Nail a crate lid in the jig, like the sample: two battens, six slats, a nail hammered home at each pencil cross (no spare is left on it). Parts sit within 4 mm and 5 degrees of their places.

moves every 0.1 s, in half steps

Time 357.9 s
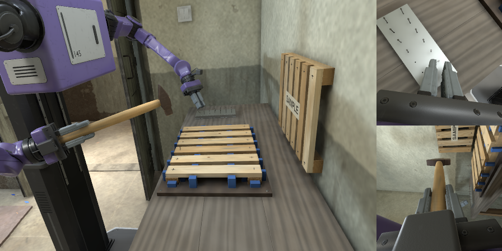C521 R433558404594484530519598492025e386516320 L512587526535581454420500440013e433489578

R534608511491500530500e503538517
R473396489511500462500e492476490
R440316478516500448500
R460368487512500465500
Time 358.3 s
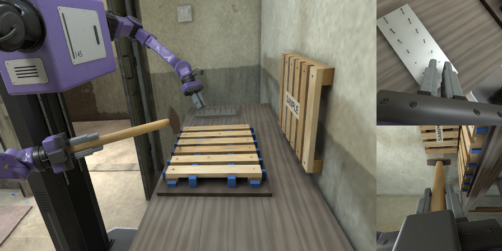C521 R434561404594486530517598492025e386518320 L512587526535581454420500440013e433489578

R520580509492500526500
R565722525478500567500e512572535
R534608511491500530500e502538518
R472396488512500465500e492474490
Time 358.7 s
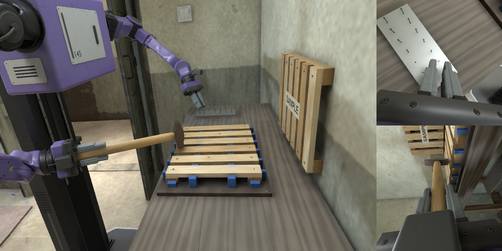C521 R439576406595501530503599487027e387523323 L512587526535581454420500440013e433489578

R440316478516500448500
R461368486512500465500
R520578509493500524500
R566720523480500569500e512570535
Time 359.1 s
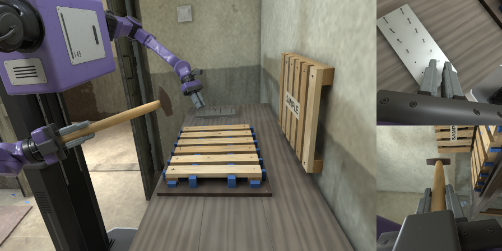C521 R433558403594484530519598492025e386517320 L512587526535581454420500440013e433489578

R534606511490500532500e504536519
R473396489511500466500e495472489
R440314478517500446500e490438472
R454344483513500456500e493450478
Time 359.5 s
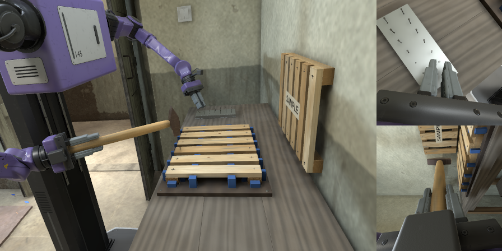C521 R434561404595487530516598492025e386518320 L512587526535581454420500440013e433489578

hold
hold
hold
R500494500502500494500
